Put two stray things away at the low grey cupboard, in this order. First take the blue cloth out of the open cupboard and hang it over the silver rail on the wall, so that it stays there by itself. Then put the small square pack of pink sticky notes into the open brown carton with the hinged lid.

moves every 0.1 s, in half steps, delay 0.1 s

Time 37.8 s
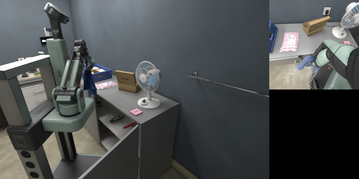C524 R395583570456586527590540520001t516535625i521551626m506550627r487547622e392546528

R502442498e502444500
R502440498e502442500
R502442498e502444500
R502446498e500446498
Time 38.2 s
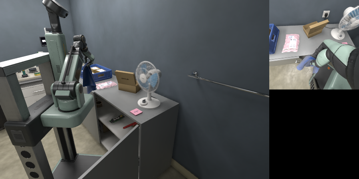C524 R395574570456586527590540520001t516535625i521551626m506550627r487547622e392537528

R502444496e502446498
R502442496e502444498
R502440498e500442500
R502440498e502442500
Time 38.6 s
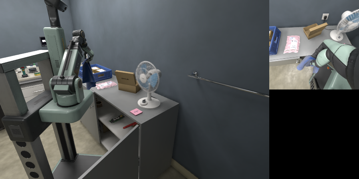C524 R395565570456586527590540520001t516535625i521551626m506550627r487547622e392528528

R502442498e502444500
R504446498e502448500
R504448498e502450500
R504452498e502452498
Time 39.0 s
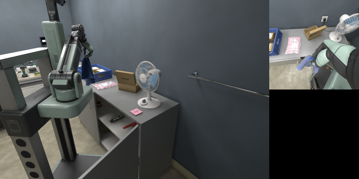C524 R395556570456586527590540520001t516535625i521551626m506550627r487547622e392519528

R502456496e500456498
R502464496e500464498
R502474496
R502484498
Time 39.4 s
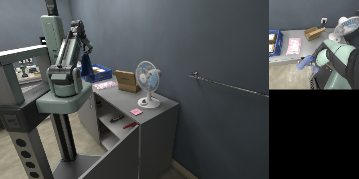C524 R395550570456586527590540520001t516535625i521551626m506550627r487547622e392513528

hold
hold
hold
hold
hold
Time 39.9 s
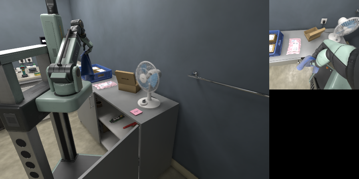C524 R395550570456586527590540520001t516535625i521551626m506550627r487547622e392512528

hold
hold
R528478503502500498500
R554456508504500494500
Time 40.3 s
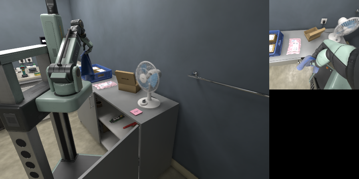C524 R395549570456586527590540520001t516535625i521551626m506550627r487547622e393512528

R585436518506500490500
R603424524507502486500
R619416531507502484500
R627410533507502482500
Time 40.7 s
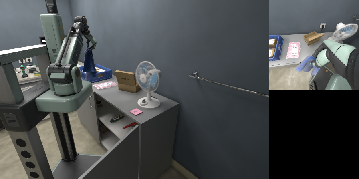C524 R408540573461587530592534521001t516535625i521551626m506550627r487547622e402503531

R635406536507502480500
R637404534509502480500
R639404532507502480500
R639404530507500480500
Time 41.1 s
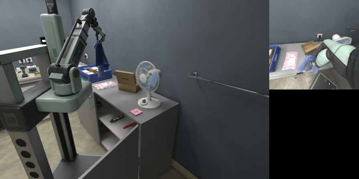C524 R430525579470589533595524521000t516535625i521551626m506550627r487547622e416490536

R639406528507500480500
R639406526507500478500
R639406522507502478500
R641404518505502478500
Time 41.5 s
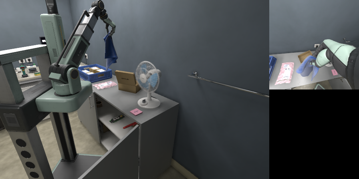C524 R453510584480591536597513522000t516535625i521552626m506550627r487547622e431478541

R642406514505502478500
R644406508505500478500
R644408502505500478500
R644410496503500478500
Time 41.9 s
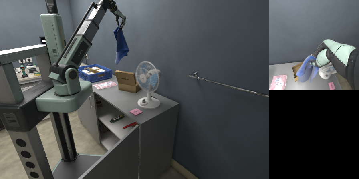C524 R476495586491592538598501522000t516535625i521552626m506550627r487547622e447466543

R645414488503502478500
R647418482503502478500
R649424472503502478500
R650430464501502478500
